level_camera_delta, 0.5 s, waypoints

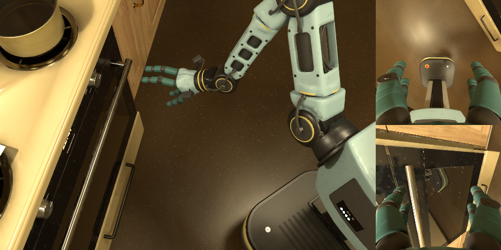R -84 877 549, -84 50 18, 49 86 -10, 112, tips 19 -66 131, 19 66 131, -19 66 131, -19 -66 131. L 120 712 -37, 0 100 0, -55 0 84, 112, tips 19 66 131, 19 -66 131, -19 -66 131, -19 66 131. Camera 1549, 0 90 43, 100 0 0

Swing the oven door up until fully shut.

done
